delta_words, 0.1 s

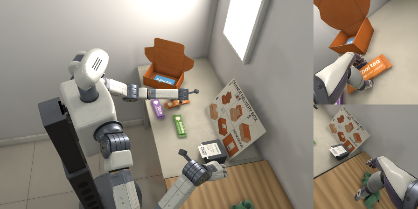R 229 1026 512, 4 100 6, 85 -7 53, 96, tips 15 -12 123, 21 106 124, 4 106 125, -13 107 122, -28 104 102. L 155 1318 1213, 3 100 4, 30 3 -95, 49, tips 16 -14 124, 21 -78 125, 3 -78 125, -12 -77 121, -28 -74 109. Base. Camera 2113, 0 74 67, 100 0 0

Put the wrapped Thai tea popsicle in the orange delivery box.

R right 0 L left 1 up 4 away 1 tipaway 0 close 15t500478496i500512498m500507499r500504499l500500500 B500500500
